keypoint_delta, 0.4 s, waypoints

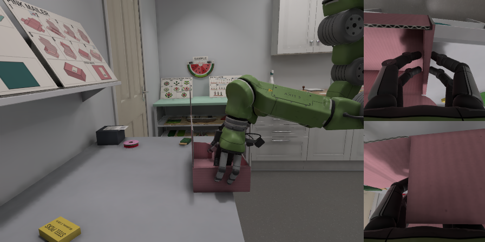R 113 324 856, -67 74 7, -10 0 -100, 0, tips 19 -5 147, 18 8 145, -18 3 144, -18 -10 146. L 107 308 614, -22 97 0, -3 0 -100, 14, tips 18 17 143, 18 -13 142, -18 -13 142, -18 16 143. Base. Camera 1215, -1 22 98, 100 4 0

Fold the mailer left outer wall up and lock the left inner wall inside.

R500506501502502503502502494t501523487i498464473m498471480r497532482 L538498499429471486430471518t500507502i500490503m500490503r500508502 B500500500
